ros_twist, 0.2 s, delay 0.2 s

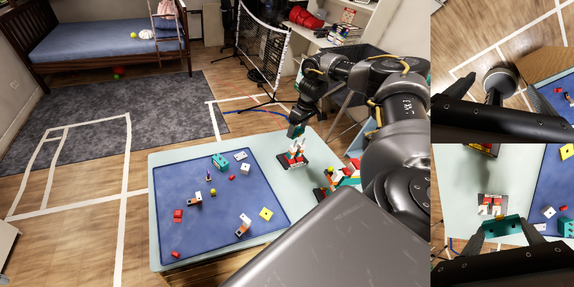R 445 -679 209, -1 0 -100, -3 100 0, 73. L 399 320 299, 0 -1 -100, 48 -88 1, 110. Base. Camera 117 -45 778, 58 -39 -72, -56 -83 0

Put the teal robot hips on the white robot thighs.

right_twist: {linear: {x: -0.011, y: -0.027, z: -0.048}, angular: {x: 0.02, y: 0.02, z: -0.33}}
right_gripper: {position: 0.063}
left_twist: {linear: {x: 0.000, y: 0.000, z: 0.000}, angular: {x: 0.00, y: 0.00, z: 0.00}}
left_gripper: {position: 0.110}
cmd_vel: {linear: {x: 0.000, y: 0.000}, angular: {z: 0.00}}
